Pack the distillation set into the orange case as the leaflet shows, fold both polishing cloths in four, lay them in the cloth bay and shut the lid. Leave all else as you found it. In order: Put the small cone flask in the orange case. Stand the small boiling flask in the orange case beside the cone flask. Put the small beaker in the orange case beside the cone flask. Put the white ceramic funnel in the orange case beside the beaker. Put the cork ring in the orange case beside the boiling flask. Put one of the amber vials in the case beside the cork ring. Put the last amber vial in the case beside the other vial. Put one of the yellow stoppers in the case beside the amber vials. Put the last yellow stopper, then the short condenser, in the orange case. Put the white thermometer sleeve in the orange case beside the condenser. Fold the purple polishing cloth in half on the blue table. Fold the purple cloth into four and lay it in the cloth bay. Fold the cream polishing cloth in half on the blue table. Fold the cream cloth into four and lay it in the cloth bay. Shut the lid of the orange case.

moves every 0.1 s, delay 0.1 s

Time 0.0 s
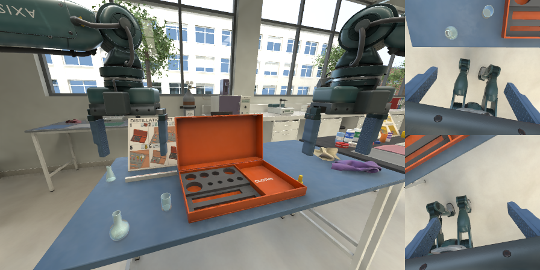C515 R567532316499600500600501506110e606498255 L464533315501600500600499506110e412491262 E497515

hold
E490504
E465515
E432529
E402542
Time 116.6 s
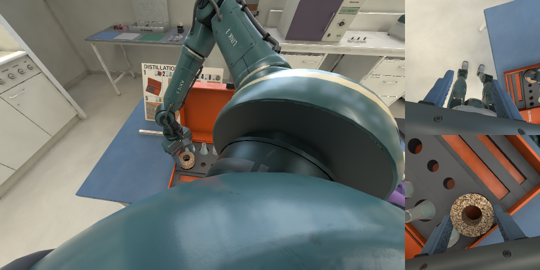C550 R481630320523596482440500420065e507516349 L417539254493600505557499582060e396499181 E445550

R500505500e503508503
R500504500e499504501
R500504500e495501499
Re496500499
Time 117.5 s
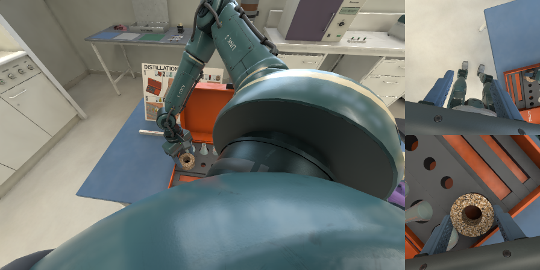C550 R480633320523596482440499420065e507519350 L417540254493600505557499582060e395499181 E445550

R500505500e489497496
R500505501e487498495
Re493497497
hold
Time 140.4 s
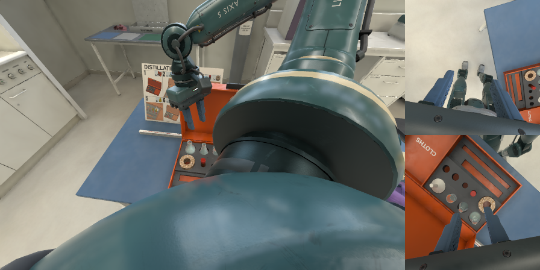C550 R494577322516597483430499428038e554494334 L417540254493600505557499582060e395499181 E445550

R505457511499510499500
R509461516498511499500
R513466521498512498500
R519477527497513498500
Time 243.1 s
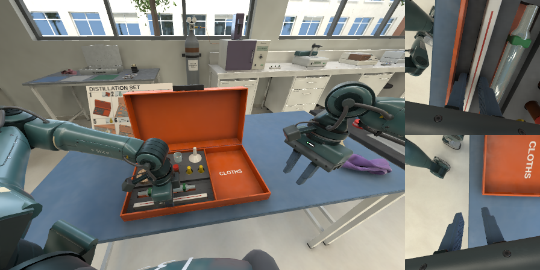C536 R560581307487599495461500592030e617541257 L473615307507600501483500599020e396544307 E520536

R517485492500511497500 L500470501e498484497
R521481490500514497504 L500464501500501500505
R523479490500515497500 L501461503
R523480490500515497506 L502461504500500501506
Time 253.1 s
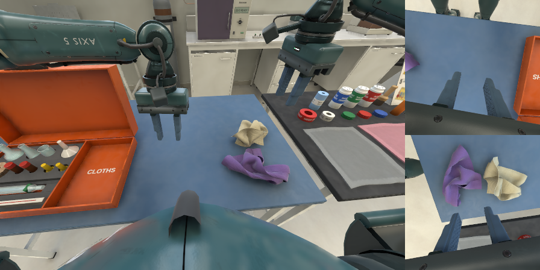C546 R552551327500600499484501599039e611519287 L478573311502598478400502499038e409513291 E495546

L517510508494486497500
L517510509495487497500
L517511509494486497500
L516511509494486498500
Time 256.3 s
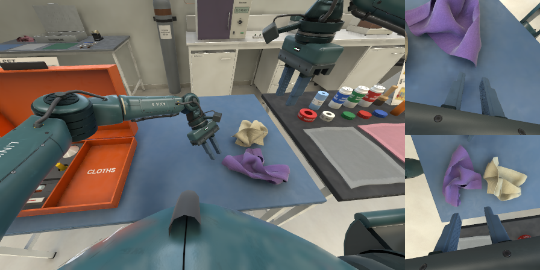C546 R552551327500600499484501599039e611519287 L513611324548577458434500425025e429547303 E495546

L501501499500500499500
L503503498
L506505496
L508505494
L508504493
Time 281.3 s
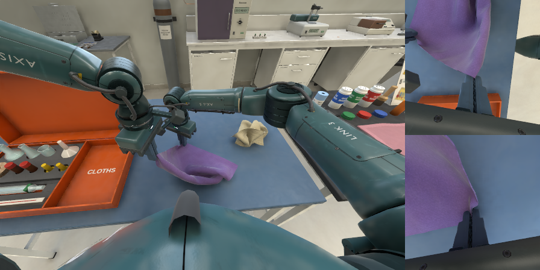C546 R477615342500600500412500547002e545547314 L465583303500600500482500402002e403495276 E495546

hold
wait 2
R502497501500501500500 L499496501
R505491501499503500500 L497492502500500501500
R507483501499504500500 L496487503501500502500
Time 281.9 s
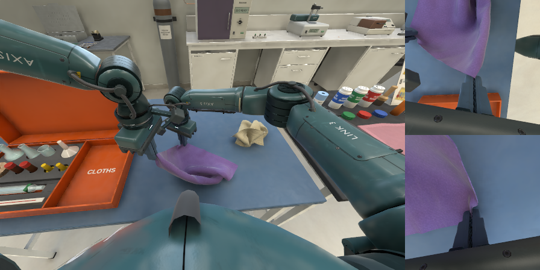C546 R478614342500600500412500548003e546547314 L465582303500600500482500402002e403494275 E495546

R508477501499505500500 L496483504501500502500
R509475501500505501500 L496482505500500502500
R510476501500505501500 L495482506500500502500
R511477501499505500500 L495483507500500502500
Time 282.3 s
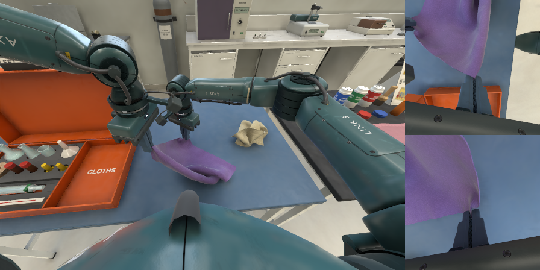C546 R481605343499600499416500554003e550542315 L463576305497600500482500402002e402493273 E495546

R511476500499505500500 L495483508501500502500
R511477500499506500500e512483499 L495484509501500502500
R512478500499506501500e513484499 L496483509500500503500
R513478500499506501500e514489499 L496483509500501503500
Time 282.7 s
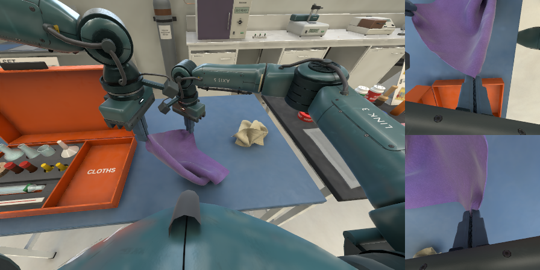C546 R486594343499600498420500560003e555536315 L461568308494600501482500402002e402491271 E495546

R514478499499507500500 L495484509501501503500
R514479499499507500500 L495485509
R513478499500506500500 L495485510500500502500
R513478499500506501500 L496484511500500503500
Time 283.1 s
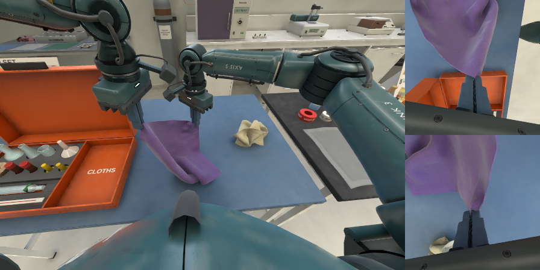C546 R492585343498600497426500568003e561532314 L459561312491600502481500402002e403489270 E495546

R514478499499506501500 L496484511501500503500
R514478500499506500500 L496485511501500503500
R513479499499506500500 L495486511
R513478499499507500500 L495486512500501502500
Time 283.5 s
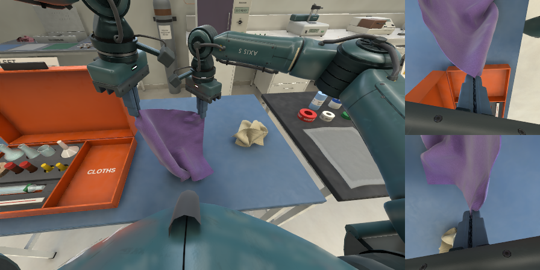C546 R498576342497600497432500574003e567527313 L457555317486599503481500402002e405488270 E495546

R512478498499507501500 L496486512501501503500
R511477498500507501500 L497487513501501503500
R510477498500508501500 L496487513501501503500
R509476498499509501500 L496487514
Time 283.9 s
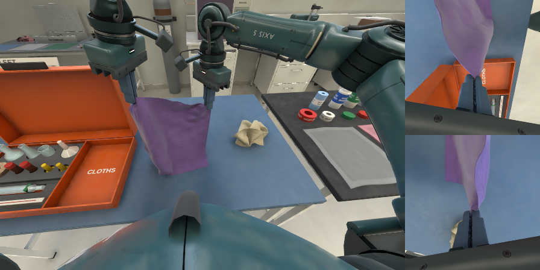C546 R503566341495600497440500580003e572523311 L455549322483598504479500402002e407487271 E495546

R509476497499508501500 L496487514501500502500
R509476497499508500500 L496488514501500503500
R508476497499509500500 L497488514501501503500
R508475497499509501500 L497488515500501503500
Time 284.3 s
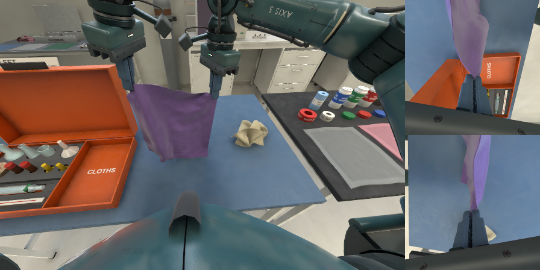C546 R507556340494600496451500587003e575518309 L453544328479598505478500402002e410486272 E495546

R508476497500508501500 L497488514500501502500
R507482497500506501500 L497490511
R504488498500505500500 L498493507501500501500
R502493499 L499497504
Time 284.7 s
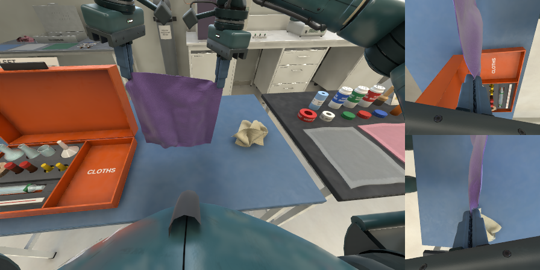C546 R510547339492600496460500592003e577514307 L452539334477597505477500403002e414486274 E495546

hold
hold
hold
hold
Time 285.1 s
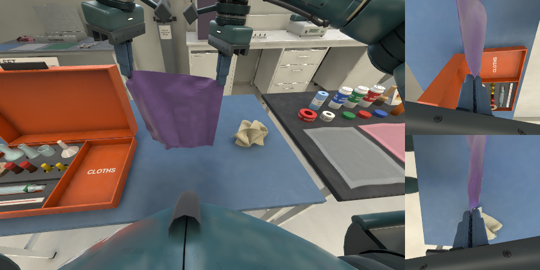C546 R510546339492600496462500592003e577513307 L452539334477597506477500403002e415486275 E495546

hold
hold
hold
hold
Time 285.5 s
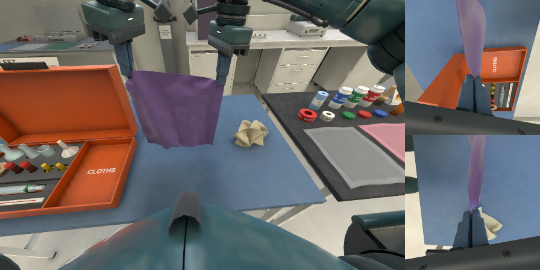C546 R510546339492600496462500592003e577513307 L452539334477597506477500403002e415486275 E495546

hold
hold
hold
hold
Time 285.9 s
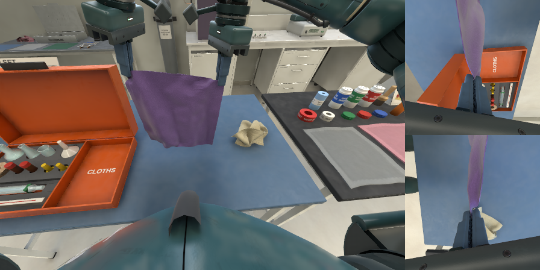C546 R510546339492600496462500592003e577513307 L452539334477597506477500403002e415486275 E495546

hold
hold
hold
hold
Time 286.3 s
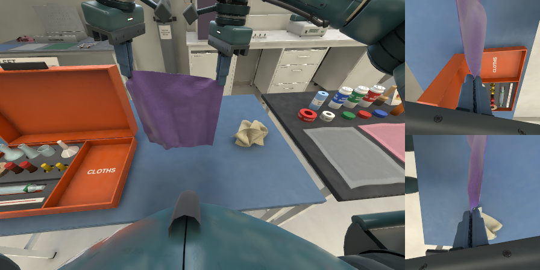C546 R510546339492600496462500592003e577513307 L452539334477597506477500403002e415486275 E495546

hold
hold
hold
hold
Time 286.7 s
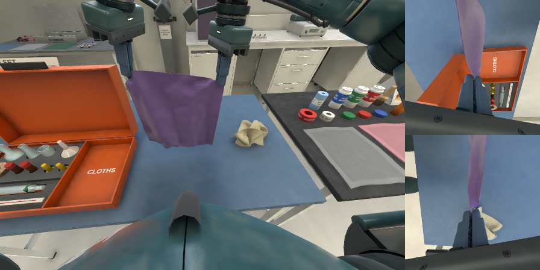C546 R510546339492600496462500592003e577513307 L452539334477597506477500403002e415486275 E495546

hold
hold
hold
hold
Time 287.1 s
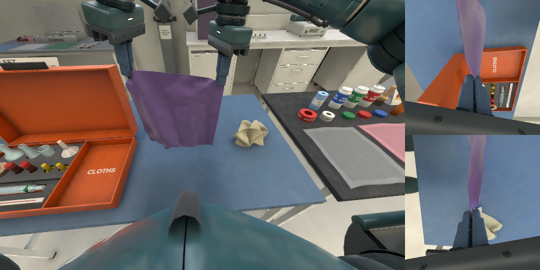C546 R510546339492600496462500592003e577513307 L452539334477597506477500403002e415486275 E495546

hold
hold
hold
R500501500
R500504498500500501500 L500504498500501500500
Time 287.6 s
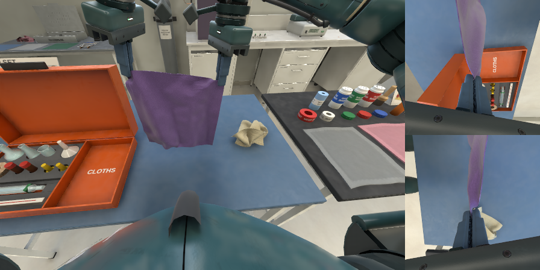C546 R510546339492600496462500592003e577513307 L452539334477597506477500403002e415486275 E495546

R501507496500499501500 L500508497
R501510493500498500500 L499513495499501499500
R501513491500498500500 L499516493499502498500
R501514489500498500500 L500517492499502498500e492502497
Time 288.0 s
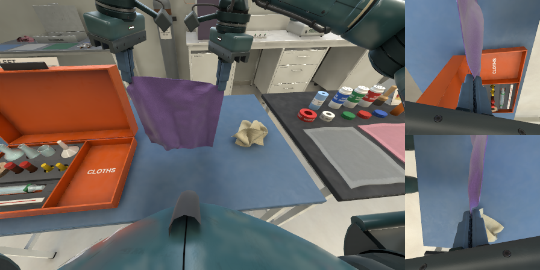C546 R510549337492600496460500592003e579515307 L452543333477597506475500403002e413487274 E495546

R502513488 L501516491e494501497
R502513488 L501515489500501499500e493501497
R501513488 L500515488
R501513487 L500514488
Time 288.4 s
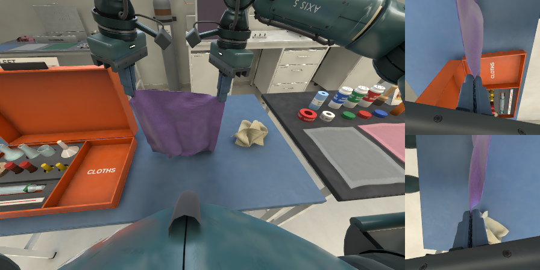C546 R511555332492600496459500591003e583517306 L452550328479598506473500404002e410488273 E495546

R501512487 L501514488
R501512487 L501514487
R501512487 L501514486
R501512487 L501513486
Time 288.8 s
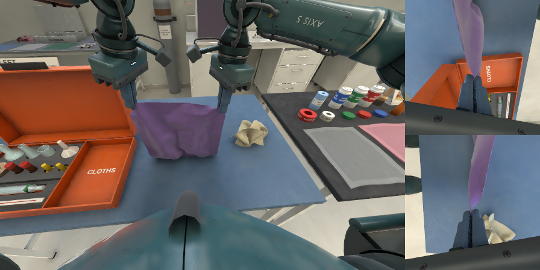C546 R511561326492600496459500591003e586519306 L452556323479598506473500404002e407488272 E495546

R501512487 L501512487
R501512486 L501512487
R501512487 L501513487
R501512487 L501513486
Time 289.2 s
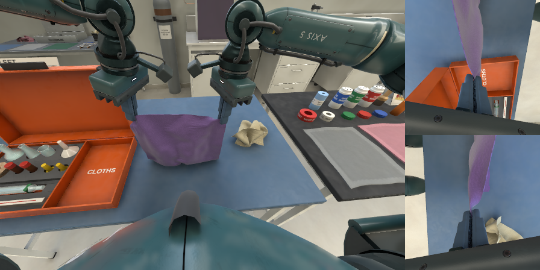C546 R512566320492600496459500591003e588521305 L453561317480598506473500404002e405489271 E495546

R500512486 L501513486
R501511486500500501500 L501512486
R501511486e506501497 L501512485
R501511486 L501512485
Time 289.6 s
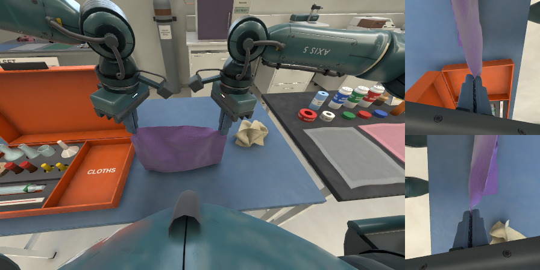C546 R512571315491600497459500591003e590524304 L454567311480598506473500404002e404489270 E495546

R501510486 L501511485
R501510486 L501511486
R501510485 L501511485e501497498
R501510485 L502511484
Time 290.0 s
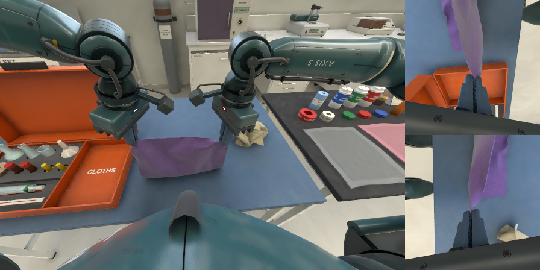C546 R513575309491600497459500591003e592524304 L454571305480598506473500404002e403489270 E495546

R501510485 L502510484
R501510485 L501511484
R501509485 L501510485
R501509485 L501510485
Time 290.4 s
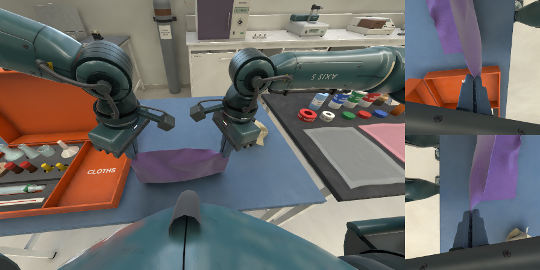C546 R513580302491600496459500591003e593526304 L455576298480598506473500404002e403488269 E495546

R501510485 L501510484
R501510485 L501511484
R501509485 L501510485
R501507488 L501508488
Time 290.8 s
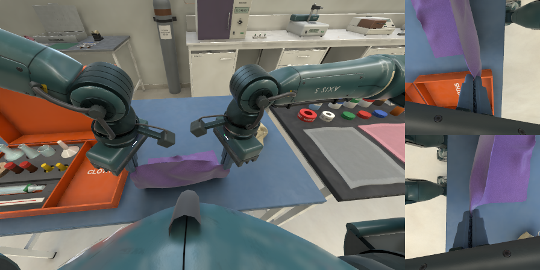C546 R514584296491600496459500591003e593527304 L455580291480598505473500404002e404488269 E495546

R501505492 L501505492
L500503496
R500501499
hold
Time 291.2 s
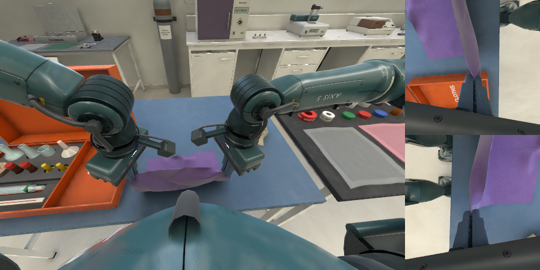C546 R514586293492600496459500591003e593528304 L455582288480598505473500404002e405488270 E495546

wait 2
R499501504 L500501504500499500500
R499503508500501499500 L499504508500498499500
R498506513500501498500 L498506513500498499500
R498507516501502498500 L498507516500497499500
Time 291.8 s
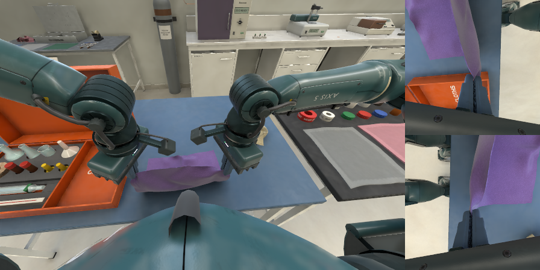C546 R514586295492600496459500591003e593528304 L455583290480598505475500403002e404489271 E495546

R498507517501502498500 L498508517500497499500
R498507517501502498500 L498508518500497499500
R498507517501503498500 L498509518500496498500
R498508517501503498500 L498510517
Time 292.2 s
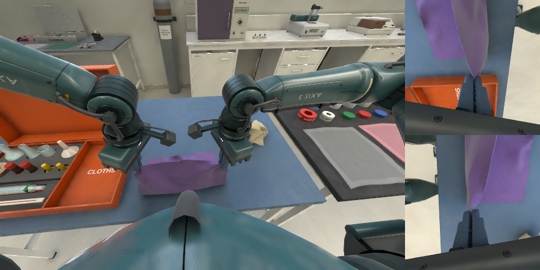C546 R513589301495600497462501592003e590530306 L454586297481598504478500402002e404492274 E495546

R497509516 L498510516500498499500
R497510515 L497511516
R497510515501500500500 L497512515
R498511515 L498512514
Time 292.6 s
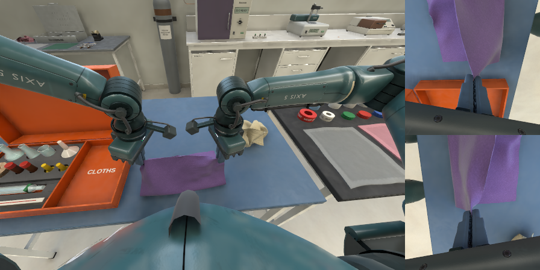C546 R512593308497600498464501593003e588532307 L453591304483599503482500402002e404496277 E495546

R498512514 L498512514
R498512514 L497513514e497516510
R497511514 L497513515e495519510
R497512514 L497514514e495520510
